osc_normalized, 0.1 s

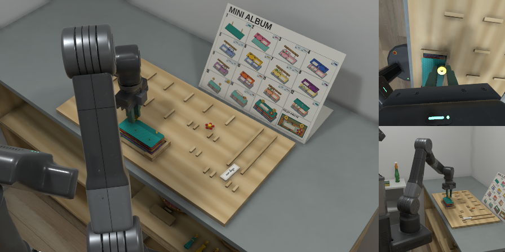R 518 176 80, 0 1 -100, 99 -13 0, 21. Camera -380 -340 1145, 63 24 -74, 35 -94 0

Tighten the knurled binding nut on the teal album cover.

[0.000, 0.000, 0.000, 0.000, 0.000, 0.000, 0.43]
